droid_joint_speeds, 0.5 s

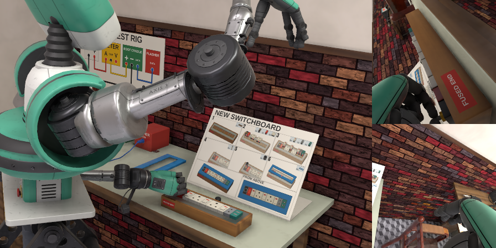R joints 122 37 -70 86 -97 105 -133, 475 -148 607, 0 0 -100, 100 0 0, 96, tips 15 -12 123, 21 106 124, 4 106 125, -13 107 122, -28 104 102. L joints -28 9 -7 116 -42 -11 -34, 430 236 67, 78 57 -26, -59 81 1, 0, tips 18 -36 107, 19 -52 109, 7 -44 67, -10 -41 60, -21 -41 55. Torso joints 355. Base. Camera -129 -1068 744, 38 87 -31, 92 -38 6

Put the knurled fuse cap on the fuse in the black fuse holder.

[0.00, 0.00, 0.00, 0.00, 0.00, 0.00, 0.00, 0.00, 0.000, 0.000, 0.000, 0.000, 0.000, 0.000, 0.000, 0.000, 0.000, 0.000, 0.000, 0.000, 0.000, 0.000, 0.000, 0.00, 0.00, 0.00, 0.00, 0.00, 0.00, 0.00, 0.87, 0.000, 0.022, 0.002, -0.003, -0.028, 0.000, 0.000, 0.002, 0.008, 0.000, 0.000, 0.004, -0.001, 0.000, 0.004, 0.000, 0.000, 0.000, 0.000]
